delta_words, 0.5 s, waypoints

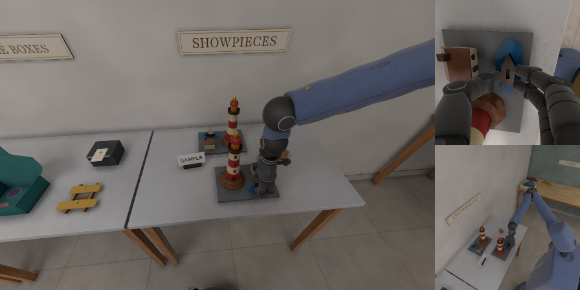R 175 596 389, 4 99 10, 8 10 -99, 20, tips 0 -21 177, 15 22 178, -15 21 178. Base. Camera 650, 0 69 72, 100 0 0

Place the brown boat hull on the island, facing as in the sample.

R left 1 down 7 near 2 tipnear 2 close 14t500505498i500495499m500495499 B500501500
